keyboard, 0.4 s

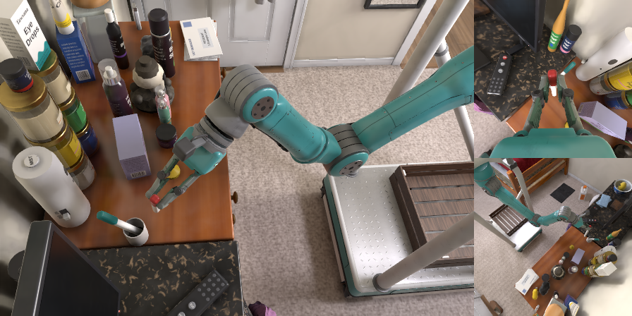R -105 596 285, -63 60 -50, -74 -26 62, 14. Camera 1757, 4 85 52, 100 -5 0

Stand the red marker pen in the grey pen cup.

> a19 r9 s3 k14 e8 l5 x3
